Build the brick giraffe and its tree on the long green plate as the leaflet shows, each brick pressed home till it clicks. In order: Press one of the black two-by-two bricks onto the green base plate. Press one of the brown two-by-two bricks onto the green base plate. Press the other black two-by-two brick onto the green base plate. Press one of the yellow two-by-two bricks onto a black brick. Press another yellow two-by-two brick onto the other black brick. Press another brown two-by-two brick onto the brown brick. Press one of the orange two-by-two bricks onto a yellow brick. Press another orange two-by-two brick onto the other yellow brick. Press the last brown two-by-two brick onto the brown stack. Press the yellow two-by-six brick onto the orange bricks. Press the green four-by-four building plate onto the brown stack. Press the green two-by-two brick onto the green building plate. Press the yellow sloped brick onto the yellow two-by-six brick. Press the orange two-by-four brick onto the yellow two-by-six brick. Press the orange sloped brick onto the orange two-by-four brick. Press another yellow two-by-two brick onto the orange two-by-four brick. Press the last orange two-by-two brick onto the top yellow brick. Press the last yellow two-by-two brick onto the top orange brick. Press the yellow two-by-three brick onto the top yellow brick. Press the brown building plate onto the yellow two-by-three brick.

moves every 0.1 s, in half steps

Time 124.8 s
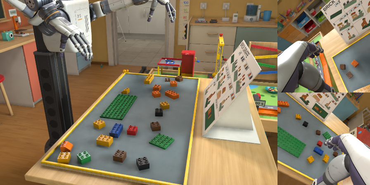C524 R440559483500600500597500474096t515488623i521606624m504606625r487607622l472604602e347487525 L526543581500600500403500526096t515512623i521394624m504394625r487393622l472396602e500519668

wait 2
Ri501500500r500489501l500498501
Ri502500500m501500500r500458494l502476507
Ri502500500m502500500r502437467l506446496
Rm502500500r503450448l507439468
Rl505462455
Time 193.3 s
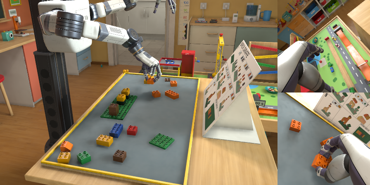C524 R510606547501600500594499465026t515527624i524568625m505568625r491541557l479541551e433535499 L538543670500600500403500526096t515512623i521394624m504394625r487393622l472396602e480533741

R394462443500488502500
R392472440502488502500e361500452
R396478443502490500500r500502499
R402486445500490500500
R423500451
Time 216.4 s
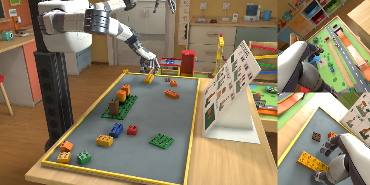C524 R511612584500600500596500471044t515517624i524577625m506576625r490540566l479540559e456536518 L538542670500600500403500526096t515512623i521394624m504394625r487393622l472396602e480533741

R502546500
R500532500
R500520500
hold
hold
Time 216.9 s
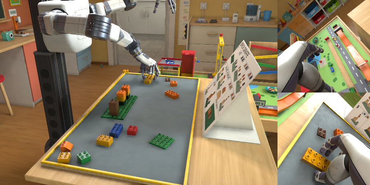C524 R511619584500600500596500472044t515517624i524577625m506576625r490540566l479540559e457541519 L538542670500600500403500526096t515512623i521394624m504394625r487393622l472396602e480533741

hold
R500500500t500505500i500495500m500496500
hold
Rt500505500m500496500
Rt500504500i500496500m500496500
Rt500504500i500496500m500496500
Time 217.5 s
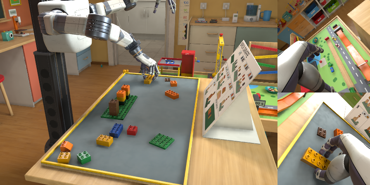C524 R511619584500600500596500472034t515523624i524571625m506571625r490540566l479540559e457541519 L538542670500600500403500526096t515512623i521394624m504394625r487393622l472396602e480533741

Rt500504500i500496500m500496500
Rt500504500i500496500m500496500
Rt500501500i499500500m500501500
Rt501513496i499494498m500495498r500500498l500500499
Rt502526492i498488497m500490496r500500497l500500497
Rt503533487i498483495m500485494
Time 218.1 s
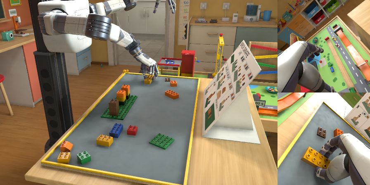C524 R511619584500600500596500472027t515527624i524568625m506569625r490540565l479540558e457541519 L538542670500600500403500526096t515512623i521394624m504394625r487393622l472396602e480533741

Rt503531488r500500497l501500498
Rt503531488i498482495m499484494r500500497l501501498
Rl501501498
R500498500r500500497l500500498
R500486500l500500498
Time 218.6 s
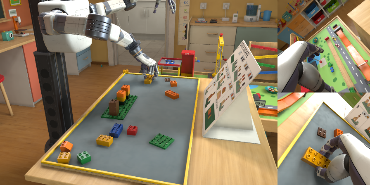C524 R511619584500600500596500472026t515527624i524568625m506568625r490540561l479540554e457541519 L538542670500600500403500526096t515512623i521394624m504394625r487393622l472396602e480533741

R496468494t504532487r500501497l500500498
R482446469
R466434440r500501498l500501498e442452444
R452438412e413454422
R447452400500498502500r499501498
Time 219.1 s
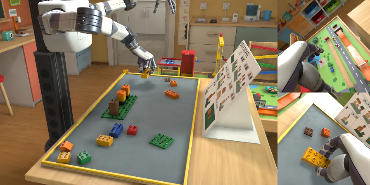C524 R506607573501600500596499472026t515527624i524568626m506568625r490541557l479541551e447532509 L538542670500600500403500526096t515512623i521394624m504394625r487393622l472396602e480533741

R443462394500498502500
R441468394
R439470392500498500500
R439474392
R439478390500498502500
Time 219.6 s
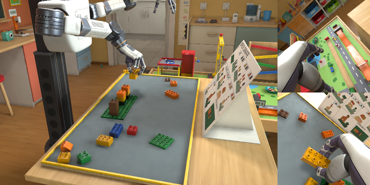C524 R491599547500600500596500473026t515527624i524568626m506568625r490542556l478541551e414532491 L538543670500600500403500526096t515512623i521394624m504394625r487393622l472396602e480533741

R441482392500498502500
R447488396
R454494405500498500500
R473510426
R491524451
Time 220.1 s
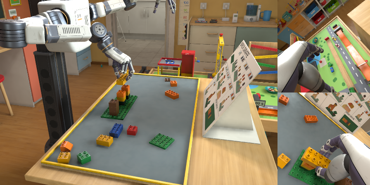C524 R480596524500600500597500475026t515527624i524568626m506568625r490542556l478541551e383540488 L538542670500600500403500526096t515512623i521394624m504394625r487393622l472396602e480533741

R504526476
R505516490
hold
hold
R500500500
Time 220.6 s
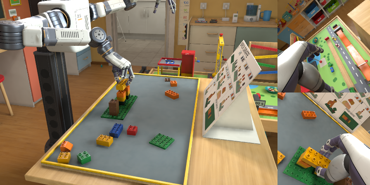C524 R480600520500600500597500475026t515527624i524568626m506568625r490542556l478541551e382541488 L538542670500600500403500526096t515512623i521394624m504394625r487393622l472396602e480533741

hold
hold
R500506498500500498500
R500512494502500496500
R501514492
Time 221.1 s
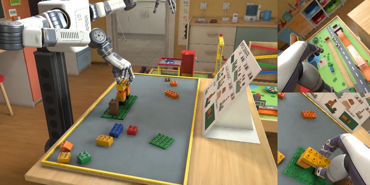C524 R480601519501600501597499475026t515527624i524568626m506568625r490542556l478541551e381542488 L538542670500600500403500526096t515512623i521394624m504394625r487393622l472396602e480533741

R500514494
R500516498
R498522500
R496532502
R494540502
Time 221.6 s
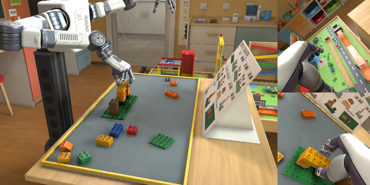C524 R480603519503600501597497475025t515527624i524568625m506568624r490542556l478541551e381542488 L537542670500600500403500526096t515512623i521394624m504394625r487393622l472396602e480533741

R494538502
R494532502
hold
hold
R498518500t502517495i499491498m500492498
R500508500t500499500i500499500m500499500
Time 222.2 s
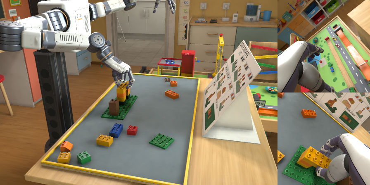C524 R480604519503600501597497475026t515527624i524568626m506568624r490542556l478541551e381542488 L537543670500600500403500526096t515512623i521394624m504394625r487393622l472396602e480533741

R500504500t500498500i500502500m500502500
R500502500t500497500i500504500m500504500
R500498500t500491500i500509500m500509500r500499502l500499501
R500490502t500490500m500509501r501497503l501497503
R500470502t500494501i500504500m500503501r500499506l500498505
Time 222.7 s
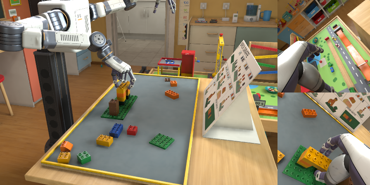C524 R480604519502600501597499475043t515518624i524576626m506577625r490540558l478540552e381542488 L538542670500600500403500526096t515512623i521394624m504394625r487393622l472396602e480533741

R500450500500500502500r500500504l500499503
R500446500498500502500t500501500r500500503l500500502
R500456500498500502500i500499500r500500502l501500502
R500476500r500500502
R502490500500500502500r500500502
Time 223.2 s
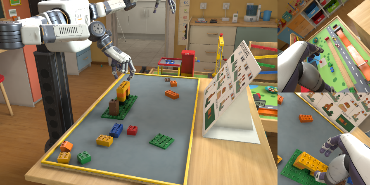C524 R480594519500600500597500475044t515517624i524576626m506576625r490540564l479539557e381541488 L538542670500600500403500526096t515512623i521394624m504394625r487393622l472396602e480533741

Rr500500502l500500502
Rr500500502
Rl500500502
R503502492t500505500i500494500m501495500
R510504479500502498500
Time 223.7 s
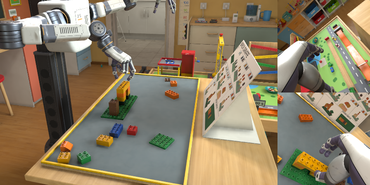C524 R480594518500600500597500475039t515519624i524573626m506573625r490540566l479539559e381541488 L538542670500600500403500526096t515512623i521394624m504394625r487393622l472396602e480533741

R521506451498508496500i500494500m500495500
R536510420498514494500t500504500i500494500m500495500e506494500
R547512399497518492500i500494500m500495500e514492501
R552514387497520490500t500504500i500494500m500495500e520492499
R552514387495524488500t500504500i500494500m500495500e524496498
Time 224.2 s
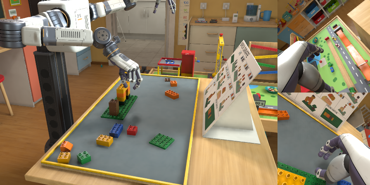C524 R491597496506600498592494462025t515525624i524564626m506566625r490540566l479539560e384540488 L538543670500600500403500526096t515512623i521394624m504394625r487393622l472396602e480533741

R552514385493526487500t500504500i500494500m500495500e534494498
R552518389493526487500t500504500i500493499m500495500e542492499
R552522387493526487500t500504500i500493499m500495500e552492500
R552528387493528487500t500504500i500494500m500495500
R552530389491528489500t500504500i500496500m500495500
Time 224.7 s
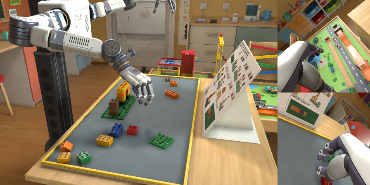C524 R504602468514598490580483443010t515531624i524554626m506558625r490540566l479539560e395538488 L538542670500600500403500526096t515512623i521394624m504394625r487393622l472396602e480533741

R552532391491526489500t500505500i500495500m500495500
R554532391491524489500t500505500m500495500
R551534395493522491500t500505500m500495500
R547534405492518493500t500505500
R535530426494512496500t500505500
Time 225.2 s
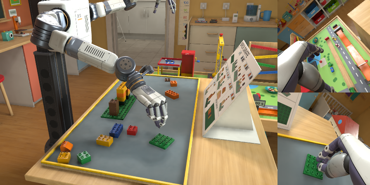C524 R515609444518597482568475432000t515537624i524550625m506551626r490540566l479539560e414541490 L538542670500600500403500526096t515512623i521394624m504394625r487393622l472396602e480533741

R521524455496506496500t500505500
R509514481t500501500
R504506494t501509496i498496498m499495497r500500499l500500499
Rt502519492i497491496m499491495r500500497l501500497
Rt503523490i497489495m499489494
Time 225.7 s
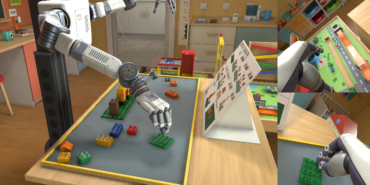C524 R518612438519596480566472430000t515542623i523549625m506549625r490540565l479539558e420544492 L538542670500600500403500526096t515512623i521394624m504394625r487393622l472396602e480533741

Rt502513495i498494497m499494497r500500497l501501497
R500502500t500503499i499498499m499499499r500500497l501501497
R498516498t500500499i499500500m498500500r500500497
R500530496i500499500r500500497l500500498
R500536498r500501499l499501499e516510505
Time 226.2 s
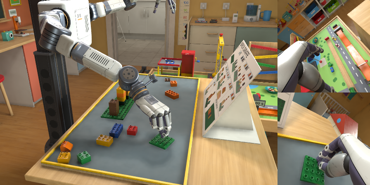C524 R518616437519596480566472430000t515541623i524551625m505549625r490540560l479540554e421545493 L538542670500600500403500526096t515512623i521394624m504394625r487393622l472396602e480533741

R502530500r499502500
R500520500t500502500l500500501
R498512500500502500500
R496508504t500503500i499498499m501499500
R493508510t501508497i498495498m500496498r500500501
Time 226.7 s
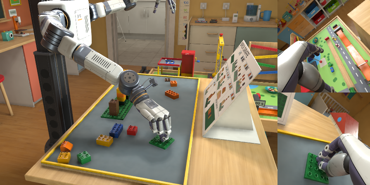C524 R518619438519596479566472430000t515542624i524550625m506550625r490542560l478540555e422546493 L538542670500600500403500526096t515512623i521394624m504394625r487393622l472396602e480533741

R487508521t502520492i497490496m500490495r501500500
R482510531t504530484i496484492m498485491r500500499l500500499
R479508539i495484492r500501497l500501498
R477506539
R480506535r500501497l501501498
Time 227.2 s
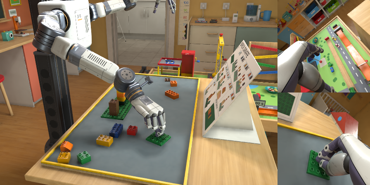C524 R513619445519596479565472430000t516546622i526549625m507548624r490542558l478541553e415545491 L538542670500600500403500526096t515512623i521394624m504394625r487393622l472396602e480533741

R484506527t503526486i494485493l500501498
R491504517t502523488i494488494m498489493
R495504510t503523488i494486494m498488493
R498500504t503524486i494485492m498487492
R498494502t503521489i493486494m499487493r500501499
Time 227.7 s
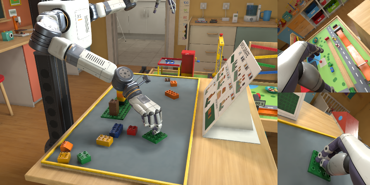C524 R512620449519596480566472430000t516548621i525548625m505547623r490543556l478542551e412545490 L538542670500600500403500526096t515512623i521394624m504394625r487393622l472396602e480533741

R500482500t502518491i494488495m499489495
R500468500t502519490i494490495m499491494
R500456500t501515493i495491496m499494496
R500450500t502522489i496485493m499491494r500499501
R500458500t503525486i495483491m499489492
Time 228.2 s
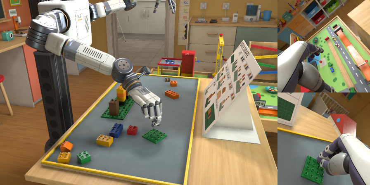C524 R512610449519596480566472430000t514548622i522551626m504546623r490543556l478542551e410542489 L538542670500600500403500526096t515512623i521394624m504394625r487393622l472396602e480533741

R500468500
R500484500t504521488i498485493m500491494r499501499l500500499
Rt502512493i498491496m500494497r499501498l500501498
Rt500504497i500494498m499498499r500501498
Rt498495500i503496499m499502501r500501498l500501498
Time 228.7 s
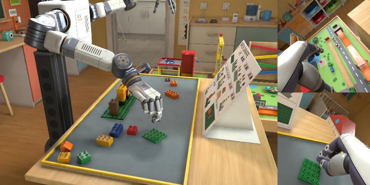C524 R512607449519596480566472430000t515548621i524552626m505547623r490543555l477543549e408541489 L538542670500600500403500526096t515512623i521394624m504394625r487393622l472396602e480533741

Rt499494501i501499500m500503502r500500501l501499501
Rt499494501i501503501m500503502r500500501l500499501
Rt498487503i502514503m499498495r500499502
Rt498466505i501534503m499491477r500499503l500499501
Rt497456503i495544499m500494460r500499504l501499503
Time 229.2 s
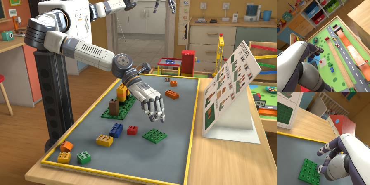C524 R512607449519596480566472430019t514524626i527575630m505540608r490542557l477541550e408541489 L538542670500600500403500526096t515512623i521394624m504394625r487393622l472396602e480533741

Rt500458499i491534497m500500463r500498507l501499505
Rt501474497i492522495r500499504l501498508
Ri495511496m501502493
Rt501493498i497507497m501501496r500500502
Rm501501496
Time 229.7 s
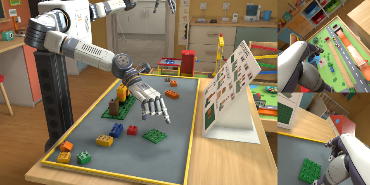C524 R512607449519596480566472430068t515490623i517603625m505543578r490541562l478539559e408541489 L538542670500600500403500526096t515512623i521394624m504394625r487393622l472396602e480533741

Rr500500502l501500501
Rt500499500r500500502
Rt500505502i499498501r500499502
R500500498504498504500t500517501i499488500
R500498494511496511500
R501498488521494521500t501511498i500490495
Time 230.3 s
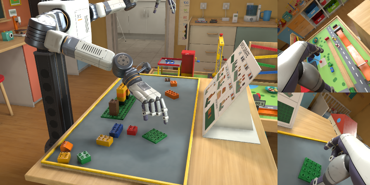C524 R512607448516597483567477430052t515501624i515591625m506544575r490540566l479539560e409540489 L538542670500600500403500526096t515512623i521394624m504394625r487393622l472396602e480533741

R501500486528492530500t500508493i500491489e547494511
R503504490526492526500t500505493i500495492e549504511
R502512496517494515500i500497492
R500510498t500503494i500500498
Rt500505498i500496499m500500499l500500499
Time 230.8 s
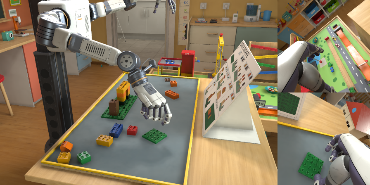C524 R511609447500600500573500431039t515509616i515582614m506544575r490540566l479539560e418540492 L538543670500600500403500526096t515512623i521394624m504394625r487393622l472396602e480533741

R498500498500500500500t500502497i500499500l500499500
Rt500500498i500500499l500500501
Rl500500501
R500508500m500500501
R500528500
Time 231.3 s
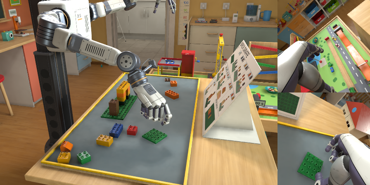C524 R511609447500600500573500431037t515511612i515582613m506544574r490540566l479539560e418541492 L538543670500600500403500526096t515512623i521394624m504394625r487393622l472396602e480533741

R500550500
R500560500
R500556500
R500544500
R500530500
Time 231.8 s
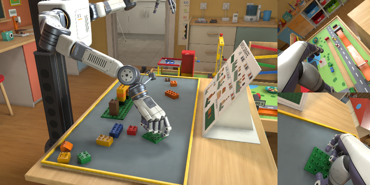C524 R511622447500600500573500432037t515511612i515582613m506544575r490540566l479539560e421546493 L538542670500600500403500526096t515512623i521394624m504394625r487393622l472396602e480533741

R500516500
R500510500
hold
Rt500501500
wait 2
Rt500503500i500497500m500500499l500500499
Rt500506499i500494499m500500497r500500498l500500498
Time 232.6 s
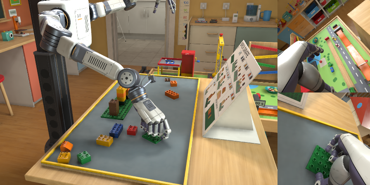C524 R511623447500600500573500431037t515511612i515582613m506544575r490540566l479539560e421547493 L538542670500600500403500526096t515512623i521394624m504394625r487393622l472396602e480533741

Rr500500497l501500497
Rm500500497
Ri501496500m500500497r500501498l501501498
R500502498r500501498
R502500498l500501499
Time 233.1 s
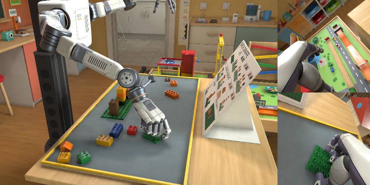C524 R511623447501600500573500431036t515512611i515581613m506544570r490541562l479540556e421547493 L538542670500600500403500526096t515512623i521394624m504394625r487393622l472396602e480533741

R502496498
R500490500t501507500i501494499m500500499r500500499l500500499
R500482502
R500476502t501508499i501492498m501500498r500501498l500500498
R500474500
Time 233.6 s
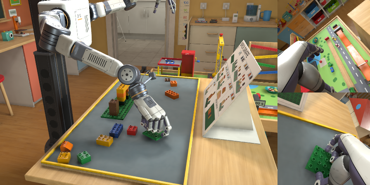C524 R511620447500600500573500431035t515513612i516581613m506544568r490541560l479540555e420545493 L538542670500600500403500526096t515512623i521394624m504394625r487393622l472396602e480533741

R500478498t500509498i500490498m500500497r500501498l500501498
R500488500
R500496500t500511498i501489497m500501498r499501498l500501498
hold
Rt500512498i502488497m500501498r500501498
hold
R496492504
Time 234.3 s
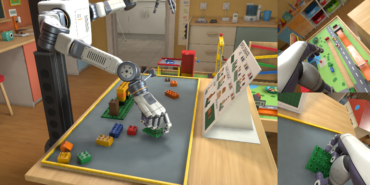C524 R511617447500600500573500431036t516512612i515581613m506545564r490543557l478541552e419544492 L538542670500600500403500526096t515512623i521394624m504394625r487393622l472396602e480533741

R489480511
R470468532502492500500
R446460556502484498500
R427458573504476498500
R420458583506470496500
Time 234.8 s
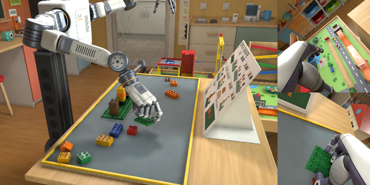C524 R502610456501600501579500438036t515512612i515581613m506545563r490543557l478541552e404541488 L538543670500600500403500526096t515512623i521394624m504394625r487393622l472396602e480533741

R418464587506466496500
R418468587506466498500
R420470585506466498500
R418474587508466499500
R420478585508468499500
